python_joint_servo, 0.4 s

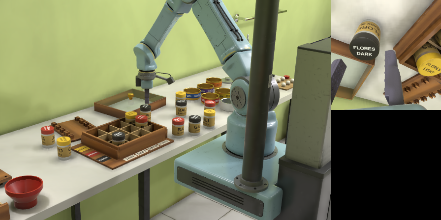R joints 18 43 13 103 -26 42 -52, 573 -81 866, 0 0 -100, -71 71 0, 55. Torso joints 517. Base. Camera -591 1124 1453, 62 -70 -35, -74 -67 1
arm.servo_j([0.314, 0.754, 0.227, 1.790, -0.454, 0.730, -0.904])
arm.gripper.move(0.055)
torso.move(0.517)
base.move(0.000, 0.000, 0.000)

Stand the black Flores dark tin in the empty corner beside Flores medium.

arm.servo_j([0.302, 0.831, 0.209, 1.756, -0.457, 0.679, -0.883])
